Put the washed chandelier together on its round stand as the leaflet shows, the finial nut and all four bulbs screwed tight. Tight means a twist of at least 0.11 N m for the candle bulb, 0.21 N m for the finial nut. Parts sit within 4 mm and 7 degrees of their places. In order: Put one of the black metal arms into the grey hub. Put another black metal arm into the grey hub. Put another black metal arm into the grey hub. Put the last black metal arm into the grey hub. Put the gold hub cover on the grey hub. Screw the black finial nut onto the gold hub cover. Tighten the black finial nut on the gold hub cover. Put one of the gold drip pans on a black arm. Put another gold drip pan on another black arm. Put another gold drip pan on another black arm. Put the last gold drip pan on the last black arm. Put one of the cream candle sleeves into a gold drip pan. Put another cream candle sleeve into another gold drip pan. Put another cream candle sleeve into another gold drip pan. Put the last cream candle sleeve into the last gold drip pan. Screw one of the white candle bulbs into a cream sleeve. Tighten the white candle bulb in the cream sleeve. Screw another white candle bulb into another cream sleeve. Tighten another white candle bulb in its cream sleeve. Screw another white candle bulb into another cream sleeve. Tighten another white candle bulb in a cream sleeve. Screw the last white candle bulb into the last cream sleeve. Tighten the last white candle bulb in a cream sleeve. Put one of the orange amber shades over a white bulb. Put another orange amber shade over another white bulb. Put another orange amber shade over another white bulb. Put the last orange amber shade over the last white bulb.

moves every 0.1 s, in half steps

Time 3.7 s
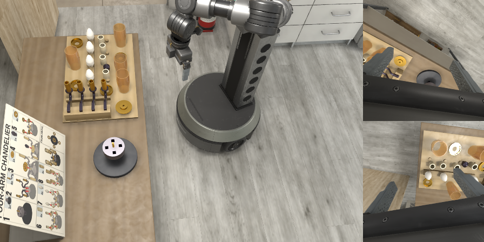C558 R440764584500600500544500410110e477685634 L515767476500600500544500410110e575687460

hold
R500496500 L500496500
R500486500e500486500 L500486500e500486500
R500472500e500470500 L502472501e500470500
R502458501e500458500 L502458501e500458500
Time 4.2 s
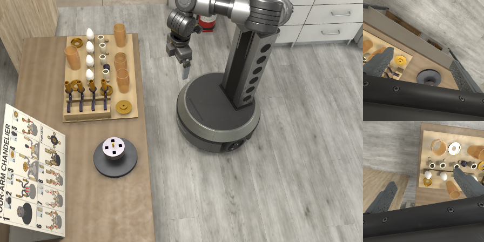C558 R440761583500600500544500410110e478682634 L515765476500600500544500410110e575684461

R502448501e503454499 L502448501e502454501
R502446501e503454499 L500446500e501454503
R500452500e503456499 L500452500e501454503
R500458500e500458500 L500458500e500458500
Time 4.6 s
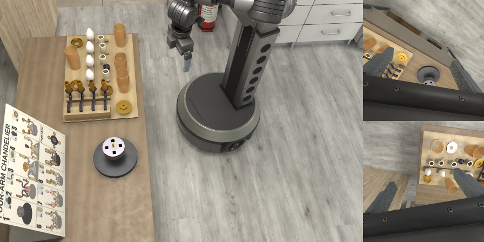C558 R440750584500600500544500410110e478673634 L516754476500600500544500410110e575675461

R498458499e500458500 L500458500e500458500
R500458500e500458500 L500458500e500458500
R502458501e500458500 L500458500e500458500
R502458501e500458500 L500458500e498458499
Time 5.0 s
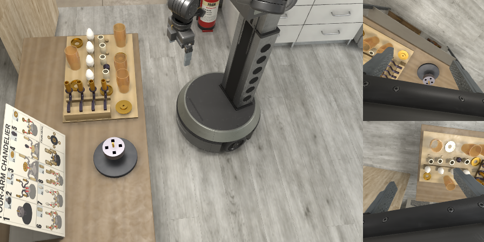C558 R440741584500600500544500410110e478664634 L516745476500600500544500410110e575666461

R500458500e500458500 L500458500e498458499
R500458500e500456500 L500456500e500456500
R500458500e500458500 L500458500e500458500
R500460500e499460502 L500462500e498460499
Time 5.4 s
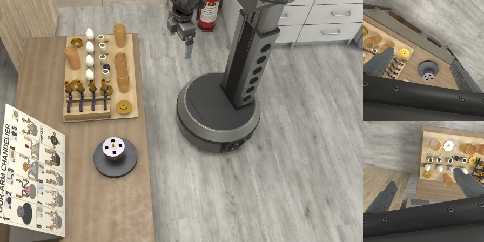C558 R440733584500600500544500410110e478655634 L515736476500600500544500410110e575657461

R500470500e494464501 L502470501e498464496
R500484500e496478502 L502484501e498478496
L500496500
hold
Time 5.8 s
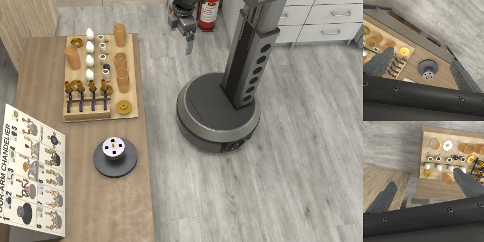C558 R440729584500600500544500410110e477650634 L516733476500600500544500410110e575652460

hold
hold
hold
B500500503
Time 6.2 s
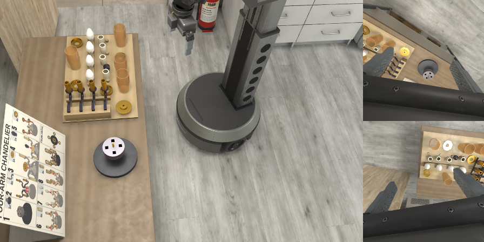C558 R440729584500600500544500410110e477650634 L516733476500600500544500410110e575652460

B500500510
R500500500 B500500520
B500500530
R503498495 B500500540
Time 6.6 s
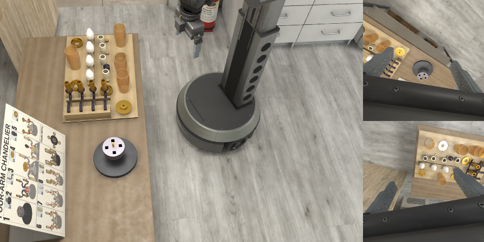C558 R441729574500600500549500413110e476650628 L523733471500600500549500413110e582652460

L505500496 B500500548
B500500556
R501500498 B500500563
R501500498 L503500500 B500500569
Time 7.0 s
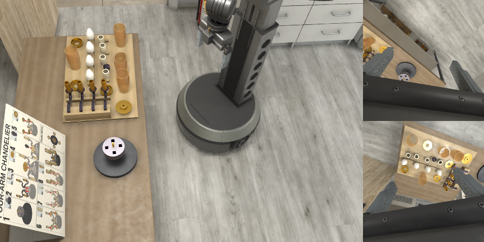C558 R447729547500600500563500423110e472650609 L546733460500600500563500423110e604652459

B500500574
B500500578
L503498500 B500500582
R504498499 B500500584
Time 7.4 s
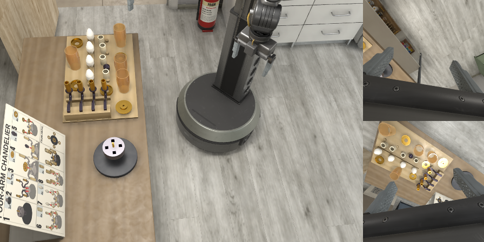C558 R462729514500600500579500439110e473651580 L578733452500600500579500439110e634652463

R503498501 B500500586
B500500586
B500500584
B500500582
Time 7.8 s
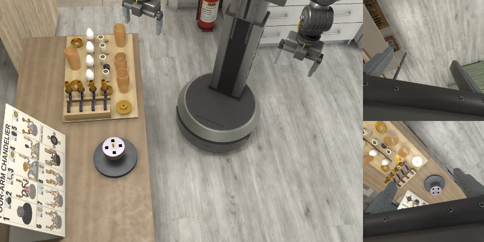C558 R487729484500600500592500460110e481651550 L614733451500600500592500460110e666652477

B500500577
B500500574
B500500568
B500500562
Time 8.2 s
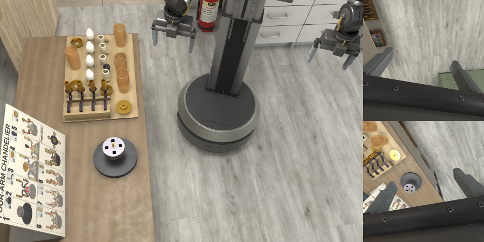C558 R512729463500600500598500480110e493651526 L644733458500600500598500480110e690652494

B500500555
R496500502 L498500500 B500500546
L496500500 B500500537
B500500528
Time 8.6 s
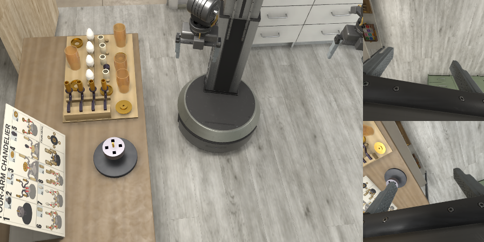C558 R530729454500600500600500493110e504651513 L661733465500600500600500493110e703652508

B500500519
L496498500 B500500509
R496500502 B505500502
B515500499
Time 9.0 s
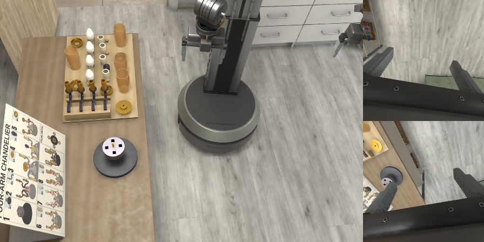C558 R533728452500600500600500495110e507651509 L664732466500600499600500495110e706652511

B529500499
B541500498
B550500498
B557500498
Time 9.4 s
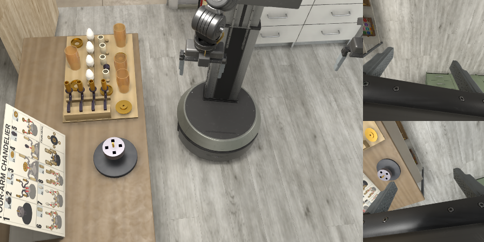C558 R531729434500600500600500495110e505650494 L663733447500600500600500495110e705652495

B561500499
B561500499
L498498504 B558500499
B552500498
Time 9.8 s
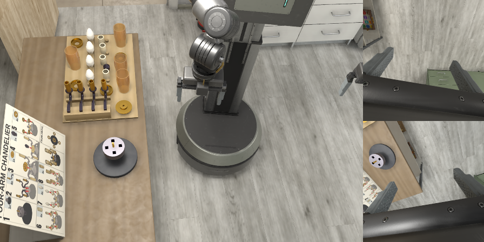C558 R530729409500600500600500494110e504651469 L661733422500600500600500495110e703652470

B543500499
B532500499
B520500500
B509500497
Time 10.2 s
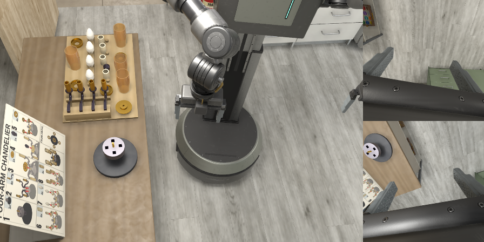C558 R528730396500600501600500494110e503651455 L660733409500600500600500494110e702652455

B510500486
B521499468
R494502498 L494500496 B534498451
B543498441
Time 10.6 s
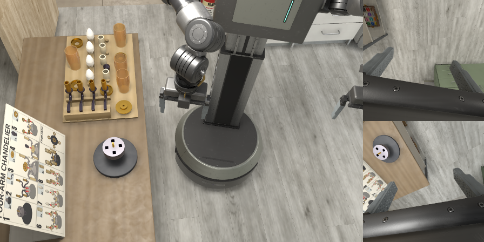C558 R514727397499600499599500484110e495650455 L646732396499600499599501484110e694652438

R487514479 L487510477 B546497437
L493504491 B545497437
B538498447
B527499464
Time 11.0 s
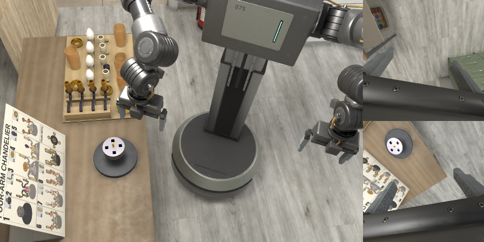C558 R486730391501600501595500468110e479651456 L615733369500600501595500468110e671652405

L511492520 B514500480
R514490515 L515494517
L516496512
hold
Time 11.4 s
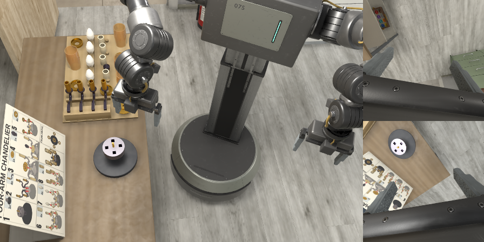C558 R485728395500600500594500466110e476650456 L614732370500600499594500466110e667652399

hold
R491508490
hold
hold
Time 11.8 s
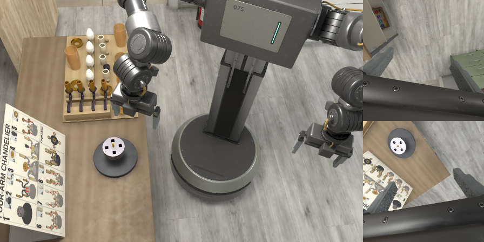C558 R483729393500600500594500466110e476651456 L613733368500600500594500466110e667652399

hold
hold
hold
E496500
